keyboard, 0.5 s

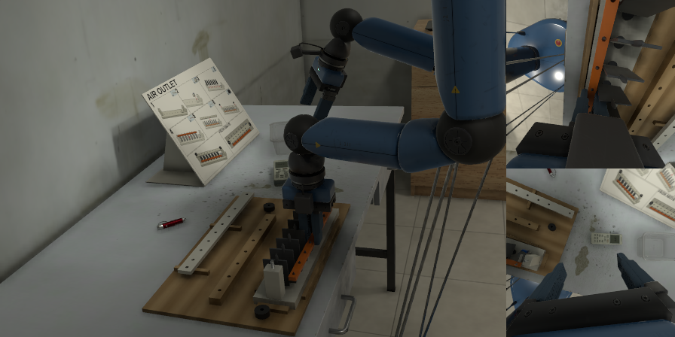R 102 428 1333, -39 91 15, -15 -23 96, 94. L 60 586 995, 1 100 3, -94 0 35, 13. Base. Camera 645, -4 39 92, 99 10 0

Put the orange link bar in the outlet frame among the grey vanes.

L> z15
